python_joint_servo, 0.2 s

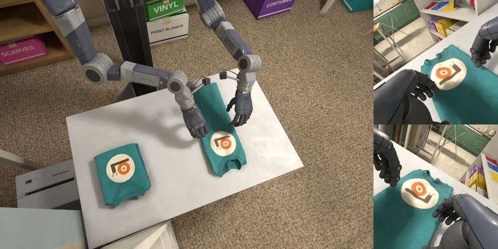R joints -23 30 -40 65 -11 -58 66, 485 160 51, 3 21 -98, 100 8 5, 53, tips 15 13 124, 21 81 125, 4 81 126, -13 82 121, -28 83 109. L joints 83 27 -76 85 51 -57 -20, 489 297 62, 2 -22 -97, -99 16 -5, 53, tips 15 -13 125, 21 -81 126, 4 -81 126, -13 -81 122, -27 -84 109. Torso joints 677. Base. Camera 787 -48 922, -34 16 -92, 33 94 4
right.servo_j([-0.399, 0.527, -0.692, 1.135, -0.188, -1.014, 1.152])
right.gripper.move(0.053)
right.move_thumb(0.015, 0.013, 0.124)
right.move_index(0.021, 0.081, 0.125)
right.move_middle(0.004, 0.081, 0.126)
right.move_ring(-0.013, 0.082, 0.121)
right.move_little(-0.028, 0.083, 0.109)
left.servo_j([1.451, 0.470, -1.331, 1.487, 0.886, -0.998, -0.347])
left.gripper.move(0.053)
left.move_thumb(0.015, -0.013, 0.125)
left.move_index(0.021, -0.081, 0.126)
left.move_middle(0.004, -0.081, 0.126)
left.move_ring(-0.013, -0.081, 0.122)
left.move_little(-0.027, -0.084, 0.109)
torso.move(0.677)
base.move(0.000, 0.000, 0.000)

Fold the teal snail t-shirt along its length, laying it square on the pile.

right.servo_j([-0.409, 0.525, -0.692, 1.102, -0.199, -0.985, 1.171])
right.gripper.move(0.054)
right.move_middle(0.004, 0.080, 0.126)
left.servo_j([1.453, 0.449, -1.336, 1.451, 0.886, -0.967, -0.381])
left.move_index(0.021, -0.080, 0.126)
left.move_little(-0.027, -0.084, 0.110)
